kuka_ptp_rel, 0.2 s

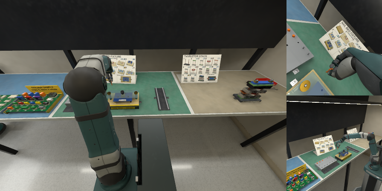R joints 79 15 94 33 0, 189 -574 201, 0 0 -100, 19 -98 1, 5, tips 15 35 124, 21 56 125, 4 54 125. Torso joints 609. Base. Head -92 43. Camera -62 90 648, -2 -73 -68, -100 3 0

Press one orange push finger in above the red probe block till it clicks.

PTP_REL {A1 4.57, A2 -2.54, A3 3.57, A4 -0.64, A5 0.18}
GRIP(0.0)
